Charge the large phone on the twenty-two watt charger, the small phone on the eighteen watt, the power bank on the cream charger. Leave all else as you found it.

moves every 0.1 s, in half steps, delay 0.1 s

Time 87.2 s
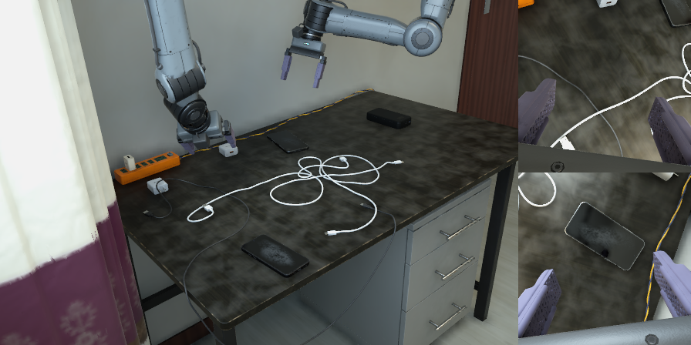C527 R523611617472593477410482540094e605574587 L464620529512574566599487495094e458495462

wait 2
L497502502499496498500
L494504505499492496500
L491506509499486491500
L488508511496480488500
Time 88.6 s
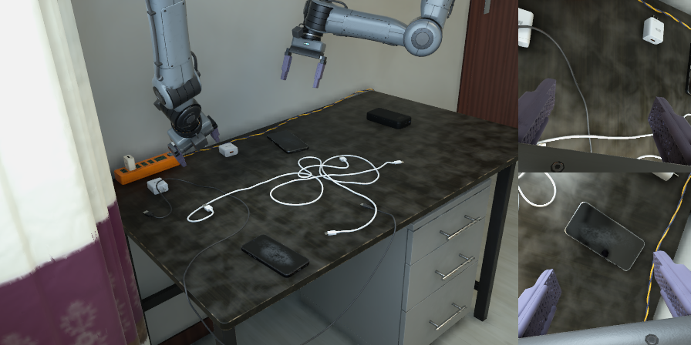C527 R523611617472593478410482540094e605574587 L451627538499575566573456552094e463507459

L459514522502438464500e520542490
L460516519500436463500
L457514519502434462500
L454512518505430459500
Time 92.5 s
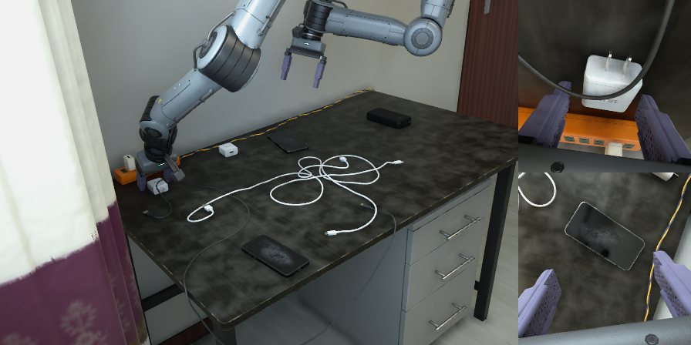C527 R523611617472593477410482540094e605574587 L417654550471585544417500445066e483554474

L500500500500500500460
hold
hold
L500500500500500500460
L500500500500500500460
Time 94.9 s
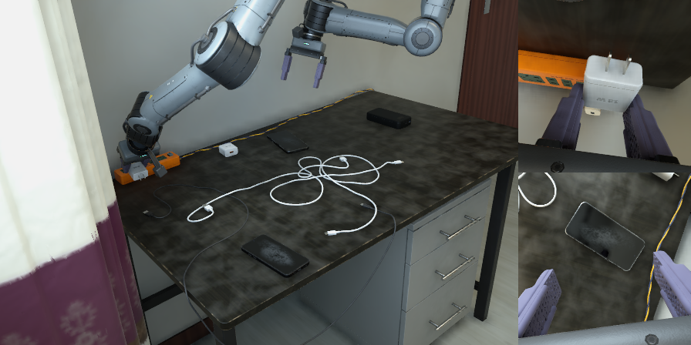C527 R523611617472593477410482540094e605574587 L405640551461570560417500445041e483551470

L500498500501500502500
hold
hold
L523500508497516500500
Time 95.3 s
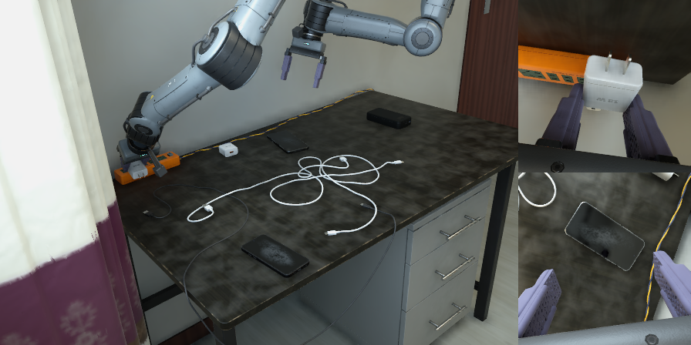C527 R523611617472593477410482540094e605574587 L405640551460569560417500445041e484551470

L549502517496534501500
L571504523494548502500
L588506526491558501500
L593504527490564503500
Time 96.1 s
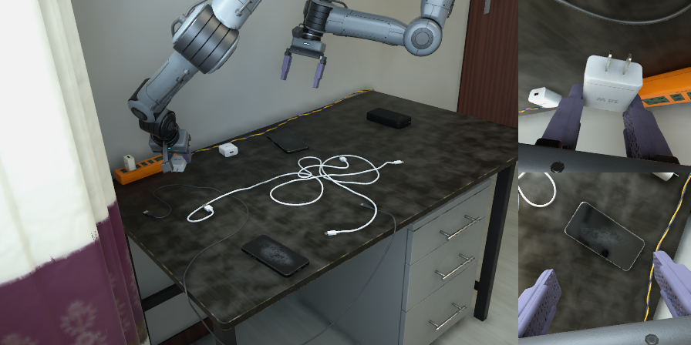C527 R523611617472593477410482540094e605574587 L441642561512577563403495525041e473543472

L592506522490564503500
L591506521490566503500
L593504519490564503500
L592504518490564503500
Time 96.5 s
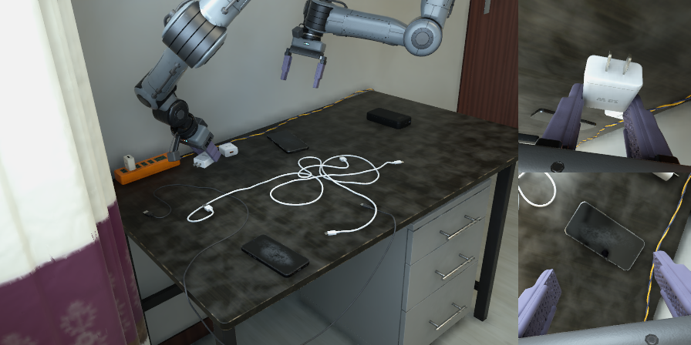C527 R523611617472593478410482540094e605574587 L462643566537582544427496568041e467543482

L587506519491562501500
L571518516494552502500
L551532510494538502500
L530540503496520501500
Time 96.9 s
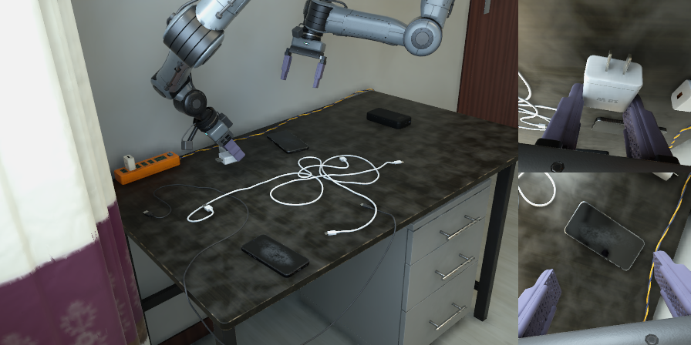C527 R523611617472593478410482540094e605574587 L476646569548584524456499590041e466546493

L508538501498508501500
L500528500
L498516501
L500508500500498500500
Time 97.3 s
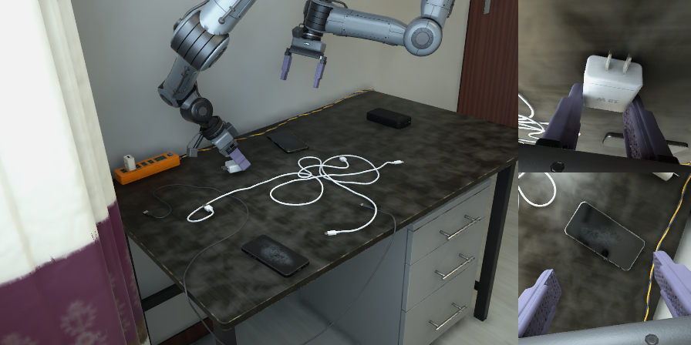C527 R523611617472593478410482540094e605574587 L479653569549585520462500593041e468550501

hold
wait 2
L500500500500500500521
hold
hold
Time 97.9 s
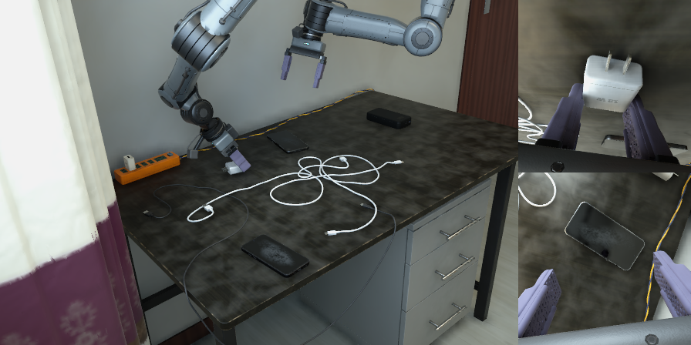C527 R523611617472593477410482540094e605574587 L479654569549585520462500592041e468551501

hold
hold
hold
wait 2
L498476501500500500496
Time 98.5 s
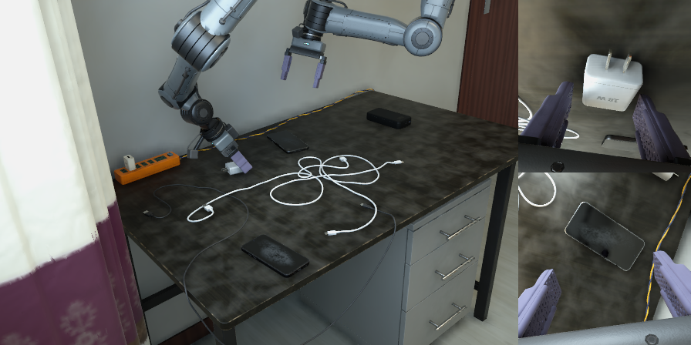C527 R523611617472593477410482540094e605574587 L479654569549585520462500592062e468551501

L496448501501502502500
L479422495501506509500
L461414491506514518500
L434440491509526530500
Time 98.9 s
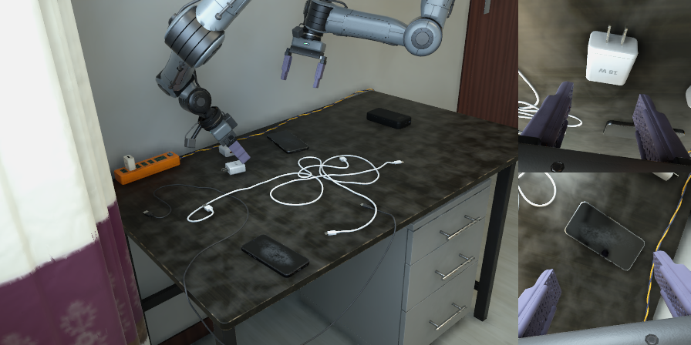C527 R523611617472593477410482540094e605574587 L476641568545587520465497594058e463543493

L413476489510536542500
L405494487512540548500
L403498486513540549500
L403498486512540548500
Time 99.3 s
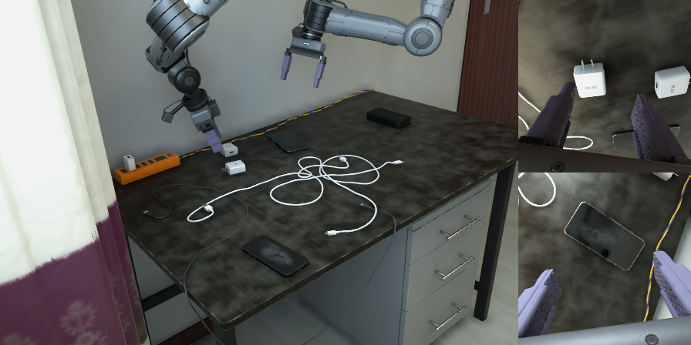C527 R523611617472593477410482540094e605574587 L457635566521596519495482598058e459535488

L402496487512540548500
L401494490513540549500
L403494488513540549500
L404494490513540549500
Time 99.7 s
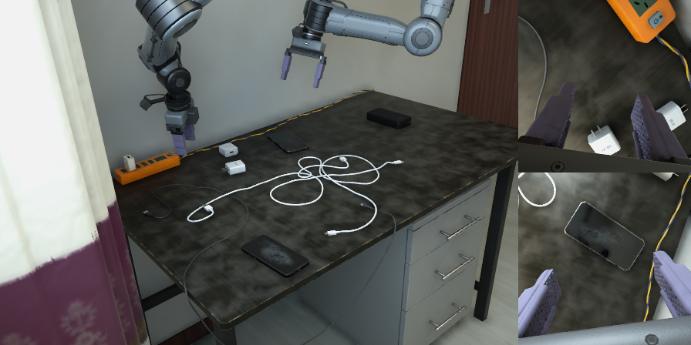C527 R523611617472593477410482540094e605574587 L435634563491596526533478592058e457528481

L404494490513540549500
L405492492515540548500
L408490492514540547500
L421492493512534541500
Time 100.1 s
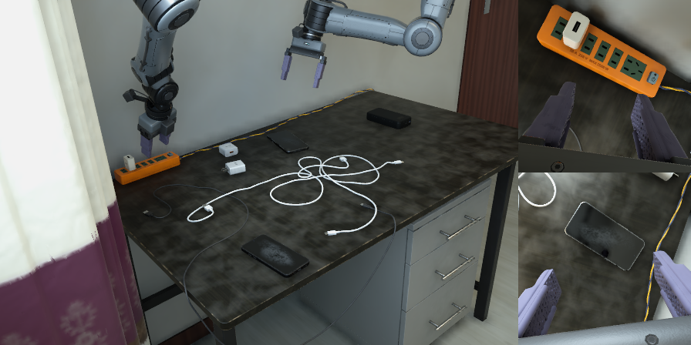C527 R523611617472593477410482540094e605574587 L414632561468585542566488575058e458525476

L440494496511526532500
L466498497507516520500
L484498499503508510500
L493500500
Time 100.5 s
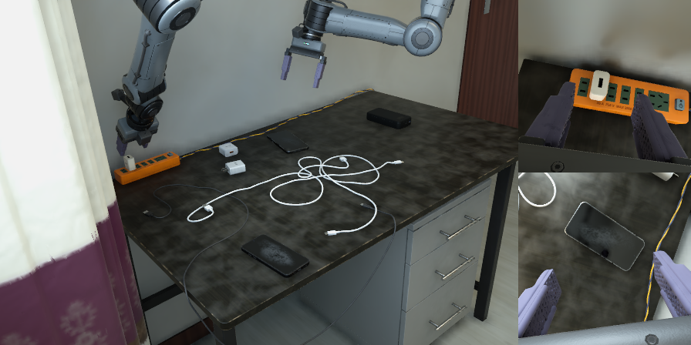C527 R523611617472593477410482540094e605574587 L403631560460575552579499562058e458526476

hold
hold
hold
L494512509500500500492
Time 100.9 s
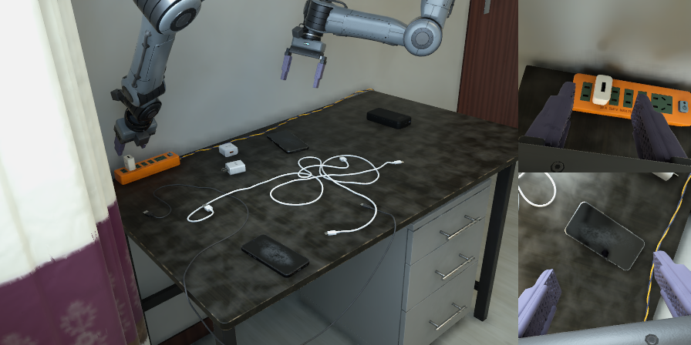C527 R523611617472593477410482540094e605574587 L402631560459575553579500561058e458526476

L486528518
L483540524
L484544522502498499500
L487542517
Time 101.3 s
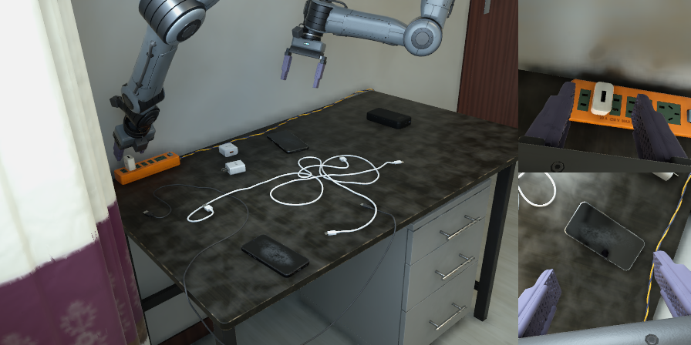C527 R523611617472593478410482540094e605574587 L399639564459574553579499561050e460534484

L493536510
L496522505
L498510501
L497504500
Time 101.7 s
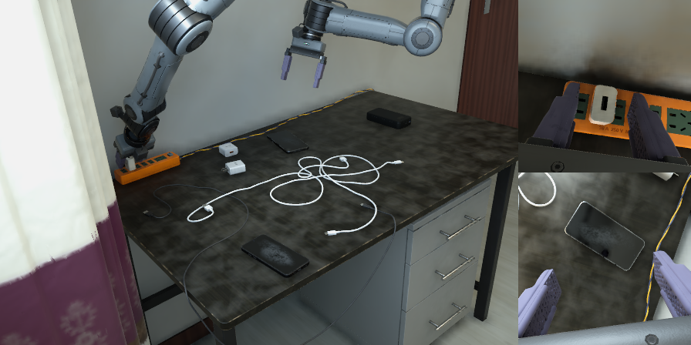C527 R523611617472593478410482540094e605574587 L398644566459574553579499562050e461539488

hold
hold
hold
L502500499500500500460
L502500499500500500460
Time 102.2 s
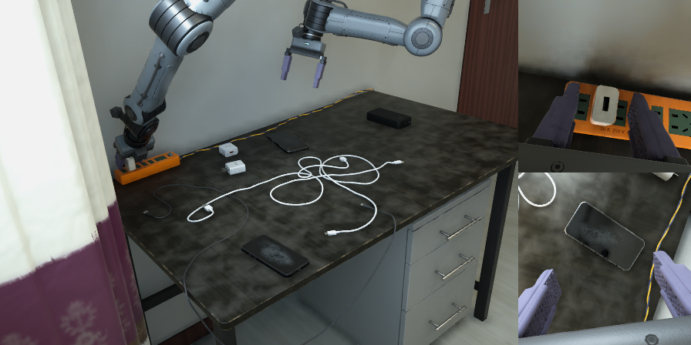C527 R523611617472593477410482540094e605574587 L398645566459574553579499562050e461539488

L500500500500500500460
hold
hold
L500500500500500500460
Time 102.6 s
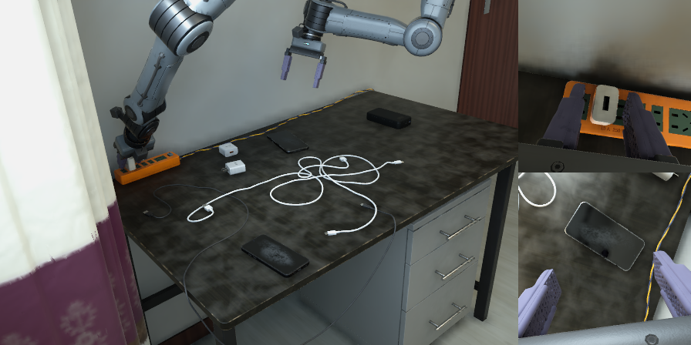C527 R523611617472593477410482540094e605574587 L398645566459574553579499562026e461539488

hold
hold
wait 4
L511500487498504501500
L520500473498506501500
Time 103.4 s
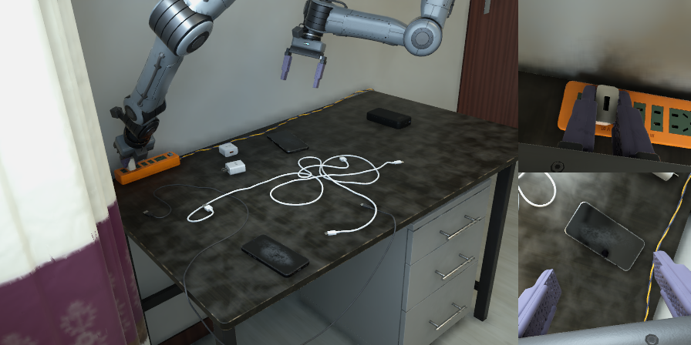C527 R523611617472593477410482540094e605574587 L398645566459574553579500561021e461539487

L523500466500506500500
L522500469500508500500
L518500480
L509500489
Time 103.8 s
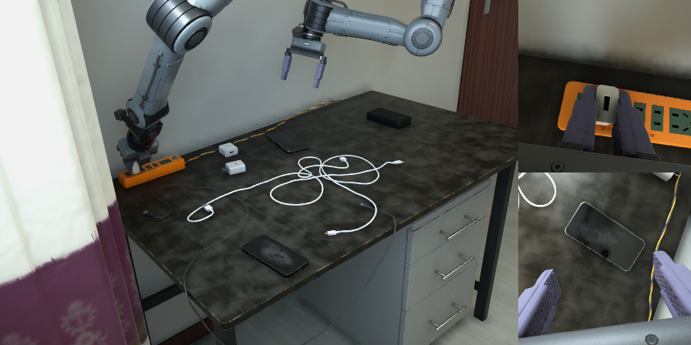C527 R523611617472593477410482540094e605574587 L403645559462574555582500557021e461536482

L504500495500502500500
hold
hold
hold
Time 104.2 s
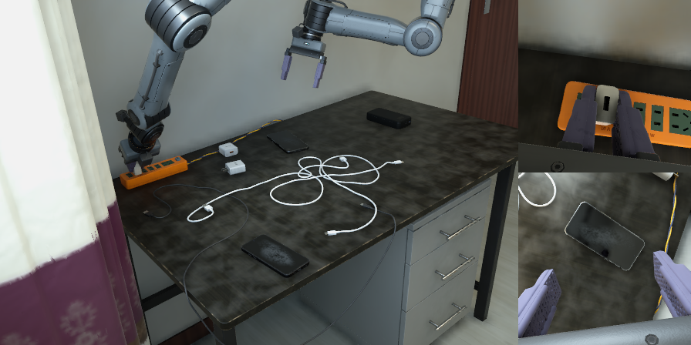C527 R523611617472593477410482540094e605574587 L404645558462574555583500557021e461535481

hold
hold
L499500498500500500530
hold
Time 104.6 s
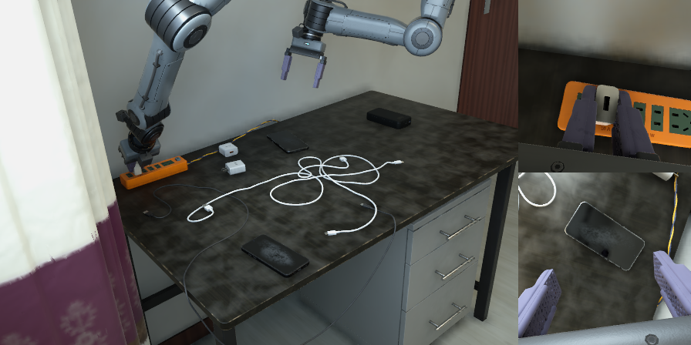C527 R523611617472593477410482540094e605574587 L404645558462574555583500556021e461535481

hold
hold
hold
hold
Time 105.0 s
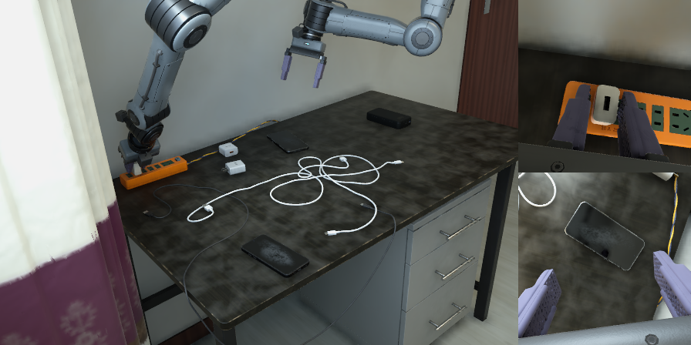C527 R523611617472593477410482540094e605574587 L403645558462574555582500557045e461535481

hold
hold
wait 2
L507476493
L518452480
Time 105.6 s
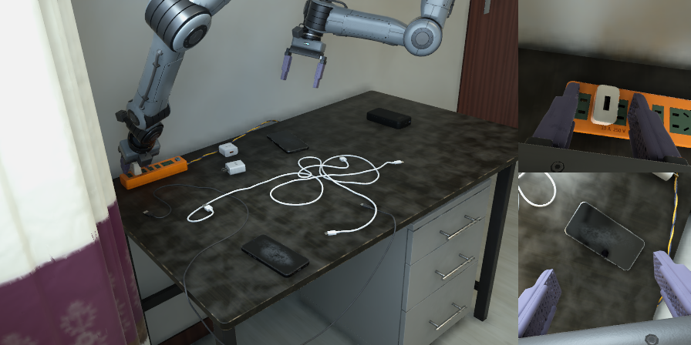C527 R523611617472593478410482540094e605574587 L404643558462574555583500556051e461534480

L542438462
L572436456
L595446454
L605458454
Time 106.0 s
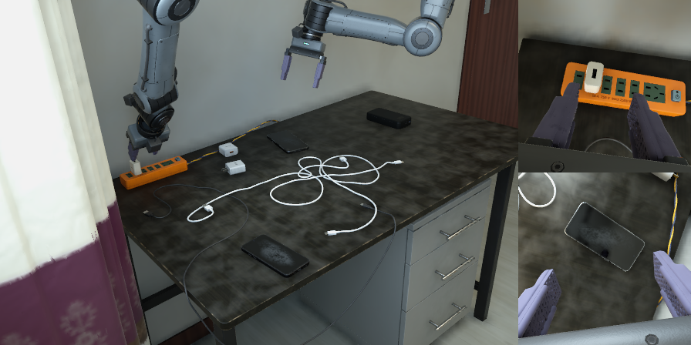C527 R523611617472593477410482540094e605574587 L415631550462574555582500557051e460521470

L611462455
L606464456
L586472462
L563480474
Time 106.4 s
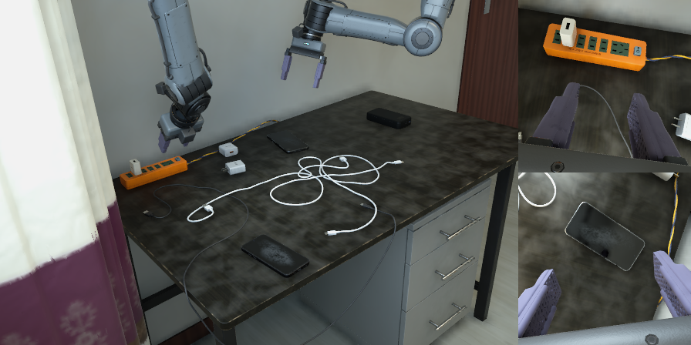C527 R523611617472593477410482540094e605574587 L440622539462575555582500557051e460505461

L537488486
L519496492
L508498497
hold
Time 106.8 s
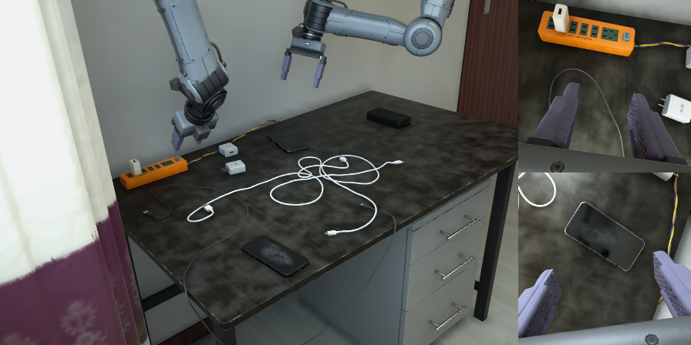C527 R523611617472593477410482540094e605574587 L446620537462574555582500557051e460503461

hold
hold
B500502503
B499506511
B498513523
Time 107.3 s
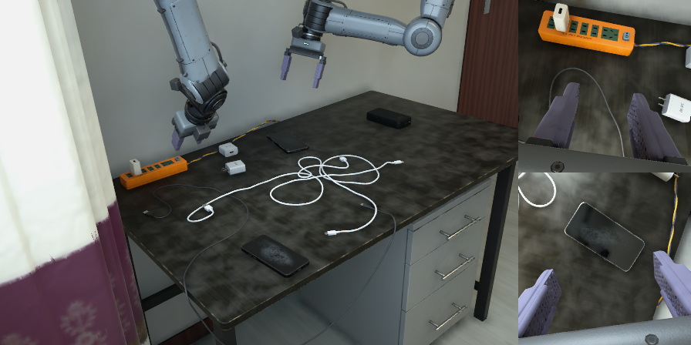C527 R522611616472593477410482539094e604574587 L445620535461574555582500558051e460503458

B497520536
B495526547
B494531556
B493535564
